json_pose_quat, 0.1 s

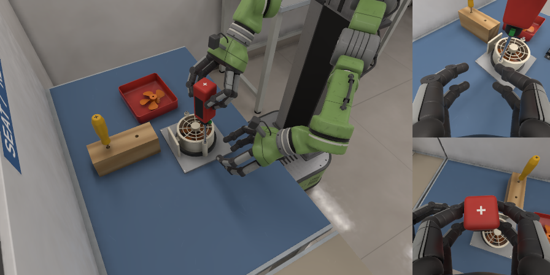R 575 200 245, 66 20 -72, 30 -95 1, 35, tips 18 -26 146, 18 25 146, -18 26 146, -18 -25 145. L 558 298 130, 54 -57 -62, -73 -68 0, 42, tips 19 29 147, 18 -29 146, -18 -29 146, -18 29 147. Base. Camera 817 650 747, -30 -54 -79, -88 48 1
{"right": {"position": [0.575, 0.200, 0.245], "rotation": [0.052, -0.917, -0.143, -0.370], "gripper": 0.035, "thumb": [0.018, -0.026, 0.146], "index": [0.018, 0.025, 0.146], "middle": [-0.018, 0.026, 0.146], "ring": [-0.018, -0.025, 0.145]}, "left": {"position": [0.558, 0.298, 0.130], "rotation": [0.174, 0.824, -0.358, 0.402], "gripper": 0.042, "thumb": [0.019, 0.029, 0.147], "index": [0.018, -0.029, 0.146], "middle": [-0.018, -0.029, 0.146], "ring": [-0.018, 0.029, 0.147]}, "base": [0.000, 0.000, 0.000]}

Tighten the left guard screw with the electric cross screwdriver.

{"right": {"position": [0.575, 0.200, 0.246], "rotation": [0.063, -0.912, -0.171, -0.368], "gripper": 0.020, "thumb": [0.018, 0.002, 0.134], "index": [0.019, -0.017, 0.124], "middle": [-0.017, -0.017, 0.123], "ring": [-0.017, 0.016, 0.125]}, "left": {"position": [0.558, 0.297, 0.130]}}
